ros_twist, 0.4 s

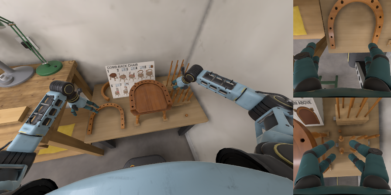R 575 -305 244, 44 -1 -90, -1 -100 0, 31, tips 19 -24 131, 19 23 131, -19 23 131, -19 -24 131. L 474 333 214, 0 0 -100, 0 -100 0, 112, tips 19 66 131, 19 -66 131, -19 -66 131, -19 66 131. Base. Head -8 54. Camera 126 -10 777, 58 -8 -81, -14 -99 0

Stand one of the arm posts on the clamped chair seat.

right_twist: {linear: {x: 0.000, y: 0.000, z: -0.082}, angular: {x: 0.00, y: 0.00, z: 0.00}}
right_gripper: {position: 0.031}
right_thumb: {thumb_x: 0.000, thumb_y: 0.000, thumb_z: 0.000}
right_index: {index_x: 0.000, index_y: 0.000, index_z: 0.000}
right_middle: {middle_x: 0.000, middle_y: 0.000, middle_z: 0.000}
right_ring: {ring_x: 0.000, ring_y: 0.000, ring_z: 0.000}
left_twist: {linear: {x: 0.000, y: 0.001, z: -0.083}, angular: {x: 0.00, y: 0.00, z: 0.00}}
left_gripper: {position: 0.112}
left_thumb: {thumb_x: 0.000, thumb_y: 0.000, thumb_z: 0.000}
left_index: {index_x: 0.000, index_y: 0.000, index_z: 0.000}
left_middle: {middle_x: 0.000, middle_y: 0.000, middle_z: 0.000}
left_ring: {ring_x: 0.000, ring_y: 0.000, ring_z: 0.000}
cmd_vel: {linear: {x: 0.000, y: 0.000}, angular: {z: 0.000}}
head: {pan: 0.00, tilt: 0.00}
